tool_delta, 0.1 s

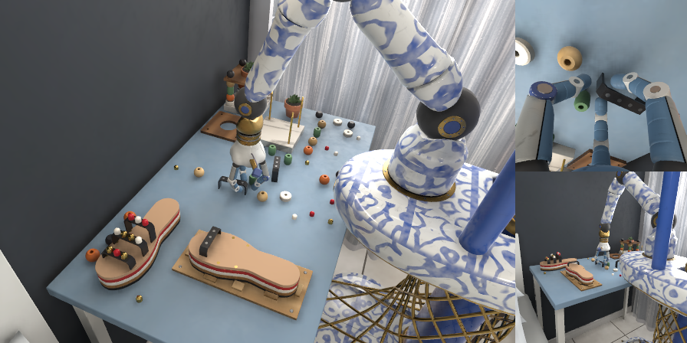R 9 675 738, 0 100 1, -96 0 27, 29, tips 0 -23 147, 20 11 147, -20 11 147. Base. Camera 1490, 4 65 76, 100 -6 0

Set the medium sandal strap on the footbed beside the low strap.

R500500509500500500501t500500500i501500501m499500501 B500500500
